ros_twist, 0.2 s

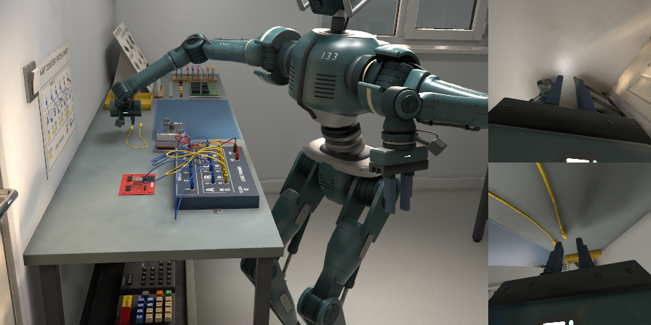R 309 -757 43, -37 -59 -72, 86 -52 -1, 26. L 330 463 179, 4 17 -99, 97 -26 -1, 26. Base. Camera 1180 989 628, -60 -72 -36, -78 63 4

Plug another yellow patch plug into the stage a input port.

right_twist: {linear: {x: -0.003, y: -0.004, z: -0.032}, angular: {x: -0.02, y: 0.01, z: -0.03}}
right_gripper: {position: 0.026}
left_twist: {linear: {x: 0.000, y: 0.000, z: 0.000}, angular: {x: 0.00, y: 0.00, z: 0.00}}
left_gripper: {position: 0.026}
cmd_vel: {linear: {x: 0.000, y: 0.000}, angular: {z: 0.00}}
